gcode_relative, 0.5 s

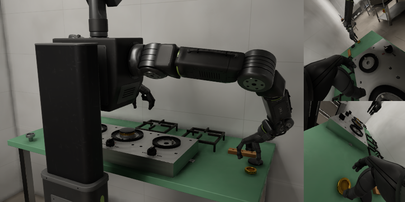R 324 -481 58, -1 1 -100, 32 95 1, 58, tips 12 4 105, 20 74 106, 5 74 105, -8 33 55, -18 33 50. L 331 -8 211, 0 0 -100, -22 98 0, 58, tips 12 -4 104, 20 -74 105, 5 -75 105, -8 -34 55, -18 -33 50. Base. Camera -734 -637 521, 86 47 -22, 48 -88 -1

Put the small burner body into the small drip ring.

T1 G91 G1 X0.8 Y-1.0 Z0.1 A0.0 B0.0 C0.0 S58.1
T2 G91 G1 X-0.7 Y0.2 Z-0.9
